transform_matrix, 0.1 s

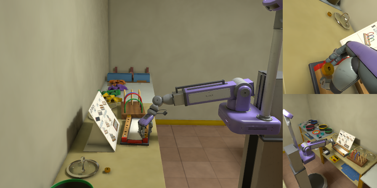R 641 49 902, -1 -1 -100, 77 64 -1, 38, tips 15 21 122, 24 74 123, 6 74 123, -9 31 79, -18 32 70. Base. Camera 713 1623 1659, -2 -96 -29, -100 2 2
matrix: -0.640 0.769 -0.006 0.641 0.769 0.639 -0.014 0.049 -0.007 -0.014 -1.000 0.902; gripper: 0.038; thumb: 0.015 0.021 0.122; index: 0.024 0.074 0.123; middle: 0.006 0.074 0.123; ring: -0.009 0.031 0.079; little: -0.018 0.032 0.070
base: 0.000 0.000 0.000

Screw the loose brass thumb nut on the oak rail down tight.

matrix: -0.929 0.370 -0.002 0.642 0.370 0.929 0.001 0.049 0.002 0.000 -1.000 0.903; thumb: 0.014 0.021 0.122; ring: -0.009 0.031 0.078
